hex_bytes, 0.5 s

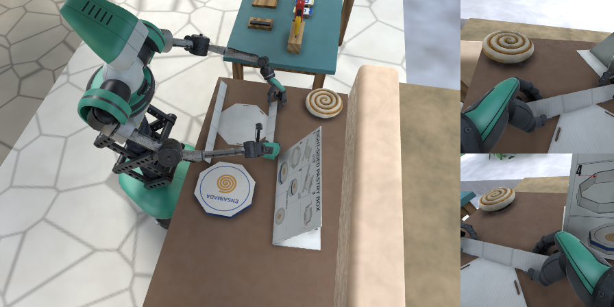R 121 1374 900, -4 73 68, 97 19 -15, 33, tips 15 23 124, 23 70 125, 6 71 126, -10 40 66, -21 39 60. L 159 1376 1134, -24 73 -64, -97 -19 15, 33, tips 15 -23 124, 23 -71 125, 6 -71 125, -10 -40 66, -22 -39 60. Base. Camera 1405, -4 85 53, 100 5 0

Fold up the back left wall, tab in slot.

7F47B281B800800800A888008008008008008008008008008008008008008008007EF83F81B800800800A90800800800800800800800800800800800800800800800800800800
